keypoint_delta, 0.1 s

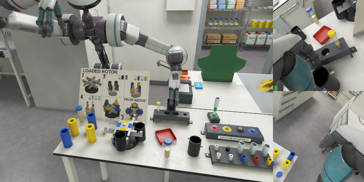R -394 180 922, 0 100 0, -15 0 -99, 119, tips 21 -14 152, 30 130 154, 6 130 155. L 196 606 949, 0 100 0, 3 0 100, 64, tips 22 -16 153, 30 -100 154, 6 -100 154. Base. Camera 698, -1 50 87, 100 3 0

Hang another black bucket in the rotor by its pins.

R500500500t500500500 L500503501499500494499500503t500500500i500500500m500500500 B500500500
